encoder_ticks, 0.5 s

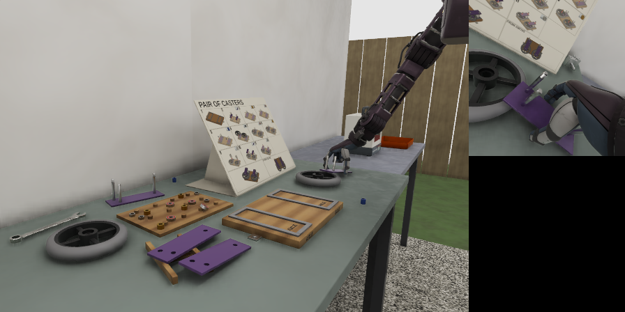R joints 48 59 -111 81 -26 -21 138, 416 -329 23, 3 18 -98, 99 -16 0, 60, tips 13 3 104, 20 76 105, 6 75 105, -8 34 56, -18 33 50. Torso joints 862. Base. Camera 67 798 307, 56 -80 -21, -82 -58 1
2591,2724,786,2967,1756,1810,3618,60,13,3,104,20,76,105,6,75,105,-8,34,56,-18,33,50,862,0,0,2048

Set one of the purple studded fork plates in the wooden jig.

2587,2719,792,2957,1752,1814,3622,49,13,9,104,20,70,105,6,70,105,-9,34,55,-18,32,50,862,0,0,2048
